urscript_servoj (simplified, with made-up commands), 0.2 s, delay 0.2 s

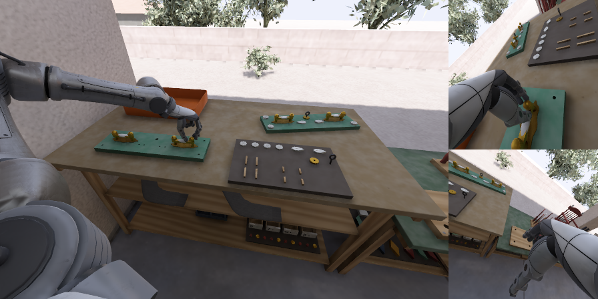R joints 16 136 -14 127 110 -36 35, 501 -451 254, 0 0 -100, 100 0 0, 104, tips 9 -10 133, 25 112 135, 7 113 135, -11 113 131. L joints 94 99 -108 116 96 -32 6, 583 458 65, -2 1 -100, -89 45 2, 23, tips 15 -31 134, 25 -70 136, 7 -70 135, -11 -44 71. Torso joints 571. Base. Head 29 39. Camera 128 42 482, 68 38 -63, 49 -87 0
right: servoj([0.2709, 2.3787, -0.2404, 2.2149, 1.9131, -0.6357, 0.6176])
right: rq_move(0)
right: set_thumb([0.009, -0.010, 0.133])
right: set_index([0.025, 0.112, 0.135])
right: set_middle([0.007, 0.113, 0.135])
right: set_ring([-0.011, 0.113, 0.131])
left: servoj([1.6451, 1.7218, -1.8910, 2.0194, 1.6694, -0.5547, 0.1014])
left: rq_move(200)
left: set_thumb([0.015, -0.031, 0.134])
left: set_index([0.025, -0.070, 0.136])
left: set_middle([0.007, -0.070, 0.135])
left: set_ring([-0.011, -0.044, 0.071])
set_torso([0.571])
set_base([0.000, 0.000, 0.0000])
set_head([0.5133, 0.6743])

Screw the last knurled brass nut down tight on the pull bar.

right: servoj([0.2701, 2.3785, -0.2402, 2.2148, 1.9121, -0.6347, 0.6182])
left: servoj([1.5552, 1.7205, -1.8725, 2.1836, 0.9066, -0.7949, 1.3005])
set_base([0.000, 0.000, -0.0002])
set_head([0.5107, 0.6748])
